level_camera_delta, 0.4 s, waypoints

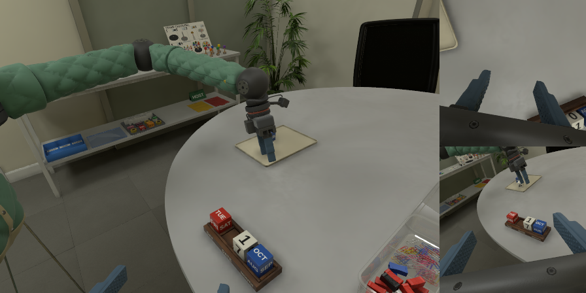R -75 268 160, 22 28 93, 97 -1 -23, 110. L 113 422 651, 18 96 -23, 14 -26 -96, 62. Base. Camera 535, -4 51 86, 100 7 0

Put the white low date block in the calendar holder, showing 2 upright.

R501500500500500500500 L526511613483465533500 B500500500
